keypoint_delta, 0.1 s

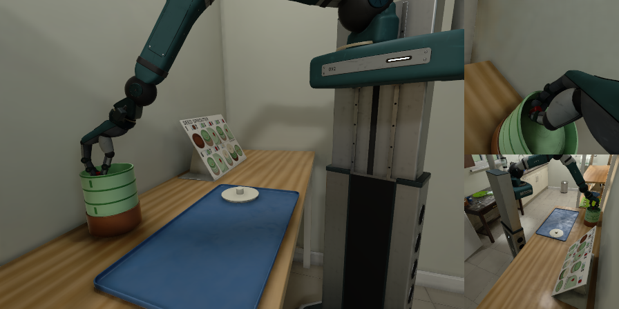R -353 157 582, -6 99 -11, -99 -5 11, 7, tips 15 36 124, 24 56 125, 6 58 125. Base. Camera 327, -1 22 98, 100 5 0

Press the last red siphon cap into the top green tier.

R500505500493500501506501499t504528487i496485494m499485492 B500500500
